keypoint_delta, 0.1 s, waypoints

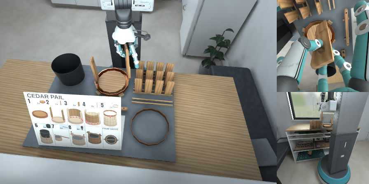R -49 544 585, 0 100 -1, -97 0 -26, 7, tips 0 -13 146, 89 -29 145, 6 8 147, -7 9 147, -100 -33 140. Base. Camera 1704, 1 83 56, 100 -2 0

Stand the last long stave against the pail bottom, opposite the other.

R488571550493501493504500508t500516490i500500500m491487491r509489491l500500500 B500500500
